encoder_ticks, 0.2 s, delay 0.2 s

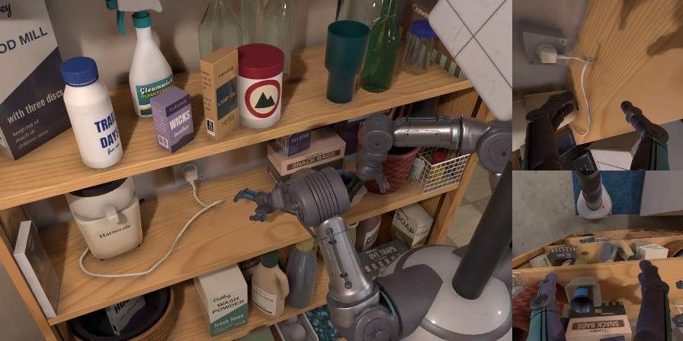R joints 155 -2 52 84 -18 -79 -37, 274 18 184, 0 0 -100, 0 100 0, 83, tips 0 -50 96, 8 49 97, -8 49 97. L joints 150 8 10 113 80 39 -58, 422 245 93, 61 44 -65, -53 -38 -76, 50, tips 0 31 96, 8 -31 97, -8 -30 97. Torso joints 506. Camera -321 538 927, 69 -30 -67, -39 -92 0
3816,2024,2639,3009,1841,1152,1631,83,0,-50,96,8,49,97,-8,49,97,3759,2139,2159,3332,2955,2488,1393,50,0,31,96,8,-31,97,-8,-30,97,506

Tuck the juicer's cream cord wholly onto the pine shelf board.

3817,2024,2639,3010,1841,1152,1631,83,0,-50,96,8,49,97,-8,49,97,3758,2138,2159,3332,2953,2488,1396,51,0,31,96,8,-31,97,-8,-30,97,506
